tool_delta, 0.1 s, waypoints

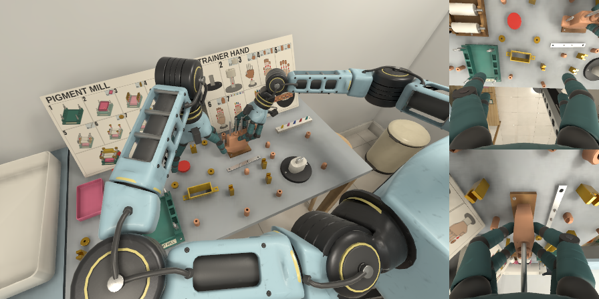R 44 592 533, -46 87 -20, 40 0 -92, 20, tips 19 -18 130, 19 18 131, -19 17 131, -19 -19 130. L -85 441 335, 0 100 0, 91 0 41, 112, tips 19 66 131, 19 -66 131, -19 -66 131, -19 66 131. Base. Camera 676, -3 79 62, 100 3 0

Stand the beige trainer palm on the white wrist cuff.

R490500483501501501485t500520492i500470484m500470484r500529485 L500500500500500500500 B500499500
